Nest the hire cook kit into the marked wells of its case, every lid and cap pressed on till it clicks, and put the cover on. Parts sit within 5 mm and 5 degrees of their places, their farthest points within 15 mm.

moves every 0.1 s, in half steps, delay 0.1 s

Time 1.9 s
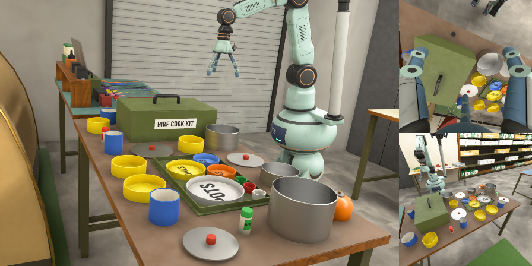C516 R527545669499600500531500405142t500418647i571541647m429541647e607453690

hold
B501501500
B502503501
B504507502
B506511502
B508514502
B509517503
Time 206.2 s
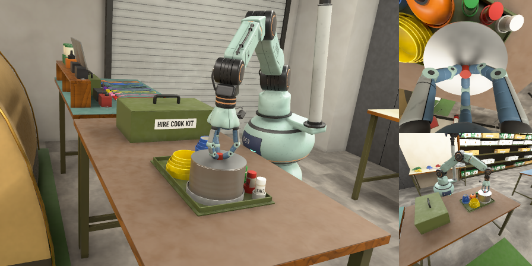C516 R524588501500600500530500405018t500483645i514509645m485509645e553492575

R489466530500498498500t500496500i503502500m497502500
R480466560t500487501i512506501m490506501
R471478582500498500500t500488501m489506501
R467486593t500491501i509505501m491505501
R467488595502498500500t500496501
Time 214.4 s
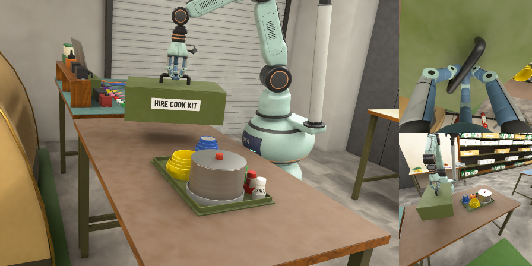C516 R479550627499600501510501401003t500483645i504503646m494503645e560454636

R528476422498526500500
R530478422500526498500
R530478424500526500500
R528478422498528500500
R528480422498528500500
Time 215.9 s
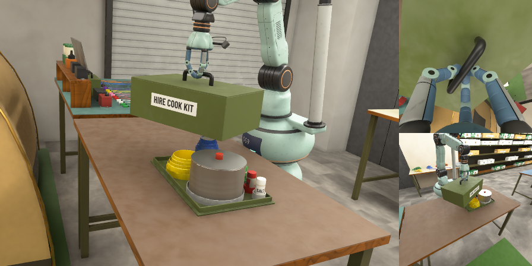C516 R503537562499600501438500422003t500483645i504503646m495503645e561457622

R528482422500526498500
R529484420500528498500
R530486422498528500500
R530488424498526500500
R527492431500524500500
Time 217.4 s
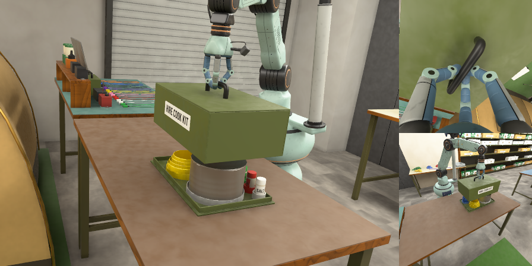C516 R516540525500600500410500456003t500483645i504503646m495503645e557467600

R500508502
R500526502
R500546500498500500500
R500560500
R500568500
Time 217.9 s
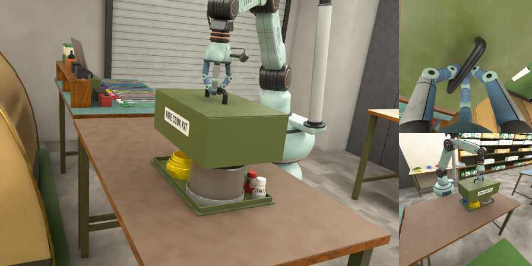C516 R516548525500600499410500456003t500483645i504503646m494503645e556468599

R500570500
R500570502
R500566502
R500558500
R500546500
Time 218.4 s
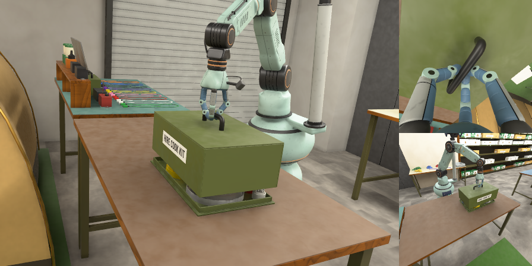C516 R516569524500600499410500456003t500483645i504503646m494503645e553472594

R500534502
R502522502
R502514502
R500506500
R500500500
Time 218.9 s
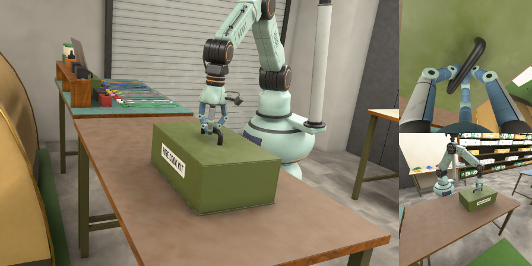C516 R516578524500600499410500456003t500483645i504503646m494503645e552475592

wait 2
R500502500t500522486i472483473m528484474
R500500500t500501497i496498493m504498494
R498490500t500473502i529517502m472517502
R500476502t500466503i540523502m464521503
R503454506t500466501i540522501m463521502
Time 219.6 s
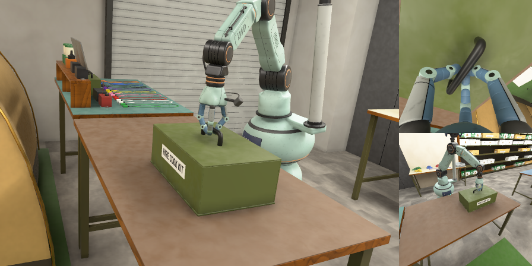C516 R516576524500600499410500456031t500469646i517510646m483510646e553474593

R506442509t500484499i522512499
R511434520t500496499i508505499m490505499
R518434534500500500500t500501500i502501500
R523446539
R522462537
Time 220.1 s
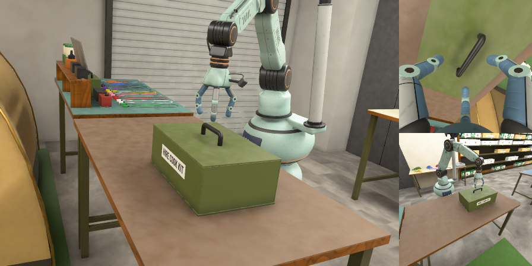C516 R519560530499600499410499456090t500447646i546527646m454526647e558465603

R514476526
R509486517
hold
R502498502
R500500500
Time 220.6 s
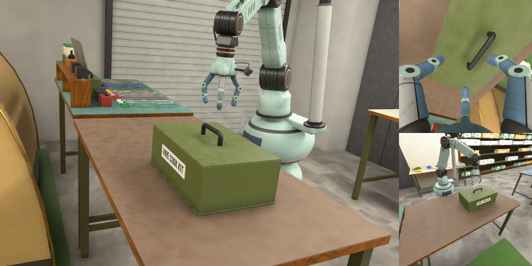C516 R522555535500600499410499456090t500447646i546527647m454526647e560462607

hold
hold
hold
hold
hold
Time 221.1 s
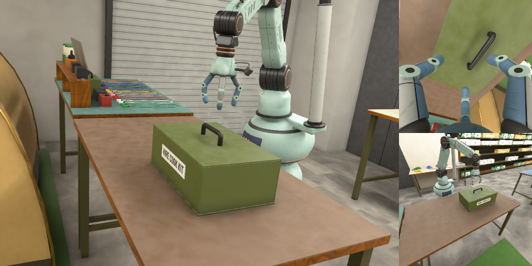C516 R522555535500600499410499456090t500447646i546527647m454526647e560462607

hold
hold
hold
hold
hold
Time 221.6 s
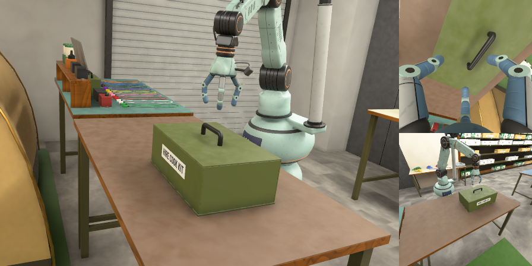C516 R522555535500600499410499456090t500447646i546527647m454526647e560462607

done
